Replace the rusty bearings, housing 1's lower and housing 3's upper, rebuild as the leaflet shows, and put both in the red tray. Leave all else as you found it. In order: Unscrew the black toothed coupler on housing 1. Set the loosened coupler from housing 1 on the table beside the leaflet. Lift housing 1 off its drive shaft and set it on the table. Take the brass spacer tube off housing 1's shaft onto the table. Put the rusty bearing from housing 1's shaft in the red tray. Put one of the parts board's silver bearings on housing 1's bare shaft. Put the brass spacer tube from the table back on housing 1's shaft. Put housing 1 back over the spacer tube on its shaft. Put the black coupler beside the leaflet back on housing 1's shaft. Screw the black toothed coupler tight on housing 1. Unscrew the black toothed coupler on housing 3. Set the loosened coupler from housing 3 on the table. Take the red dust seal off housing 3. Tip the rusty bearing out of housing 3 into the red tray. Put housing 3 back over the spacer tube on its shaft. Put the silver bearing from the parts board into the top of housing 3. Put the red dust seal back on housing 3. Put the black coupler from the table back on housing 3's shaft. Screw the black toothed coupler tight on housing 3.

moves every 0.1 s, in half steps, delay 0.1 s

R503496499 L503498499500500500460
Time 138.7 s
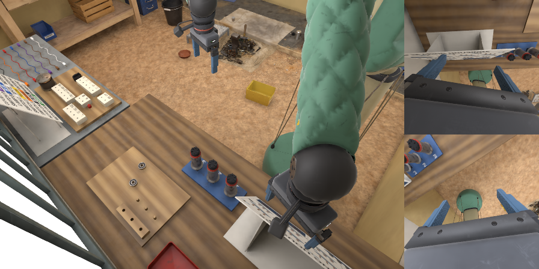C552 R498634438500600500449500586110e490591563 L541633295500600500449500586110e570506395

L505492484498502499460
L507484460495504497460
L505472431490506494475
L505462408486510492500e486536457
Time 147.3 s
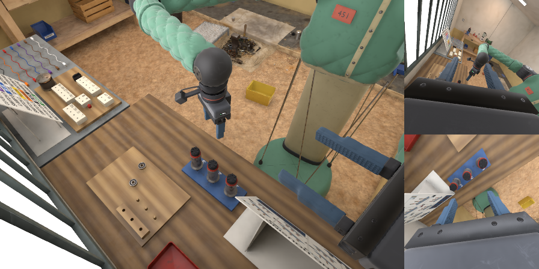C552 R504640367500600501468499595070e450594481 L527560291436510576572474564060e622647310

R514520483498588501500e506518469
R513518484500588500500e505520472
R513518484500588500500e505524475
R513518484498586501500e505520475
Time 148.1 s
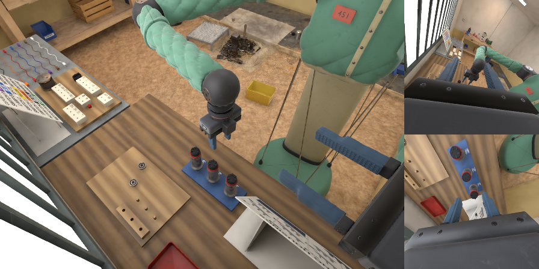C552 R508650359500600500588500548046e452602472 L527560291436510576572474564060e622647310

R513516487500588500500
R513518487501588502500
R513518487501588502500
R511516485498588501500e509522477
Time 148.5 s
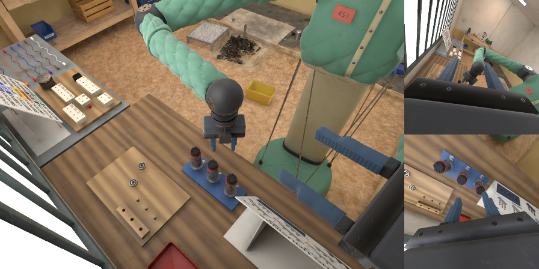C552 R510654356500600501599500484046e454607468 L527560291436510576572474564060e622647310

R511516485498590501500
R513516487500588500500
R513518487500586500500
R513520487501588502500
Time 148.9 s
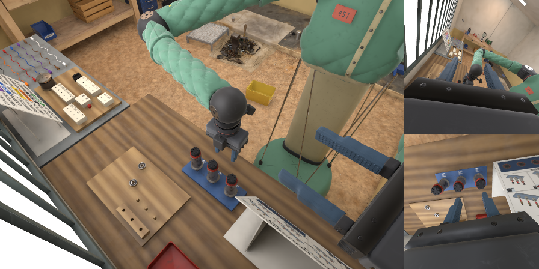C552 R512659353500600500568500426046e456613465 L527560291436510576572474564060e622646310

R513520487501588502500
R511520485498588501500e512528480
R513522487498588501500
R513522487500586500500
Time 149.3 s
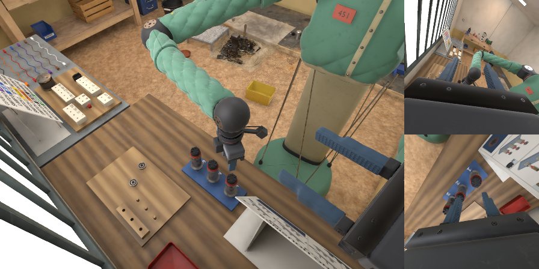C552 R514663350500600500516500401046e457617463 L527560291436510576572474564060e622646310

R513526487500588500500
R510528487500586500500
R509532490500580500500
R509534492501572502500
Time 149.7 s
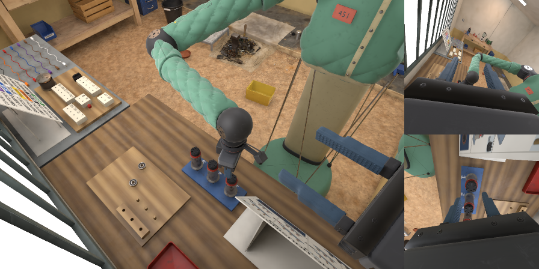C552 R516670347501600500453500412046e460625460 L527560291436510576572474564060e622646310

R505530496500546503500
R504522499498518501500
R503514500
R504506502e501500492
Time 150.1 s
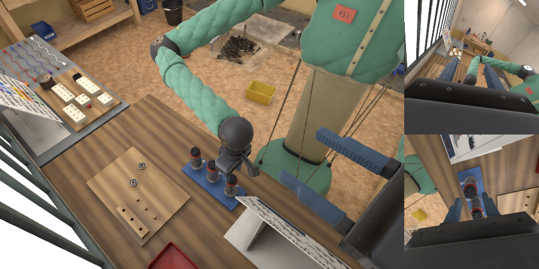C552 R517677346500600500430500429046e463631460 L527560291436510576572474564060e622646310

hold
R501498502
hold
R503498500
hold
